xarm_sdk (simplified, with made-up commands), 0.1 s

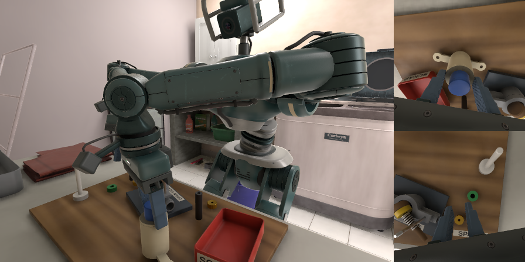R 451 -118 912, 28 12 -95, 38 -92 0, 21. L 525 145 898, -12 3 -99, -22 -97 0, 49. Base. Camera 714 437 1125, -70 -68 -23, -70 72 0
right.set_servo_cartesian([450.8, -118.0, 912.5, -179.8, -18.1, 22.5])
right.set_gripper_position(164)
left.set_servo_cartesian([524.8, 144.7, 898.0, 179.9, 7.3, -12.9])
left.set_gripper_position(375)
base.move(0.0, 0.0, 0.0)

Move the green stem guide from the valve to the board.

right.set_servo_cartesian([431.9, -103.1, 918.1, -179.6, -23.3, 29.0])
left.set_servo_cartesian([524.8, 146.1, 897.0, 179.9, 7.2, -12.9])
left.set_gripper_position(215)
base.move(0.1, 0.0, 0.0)
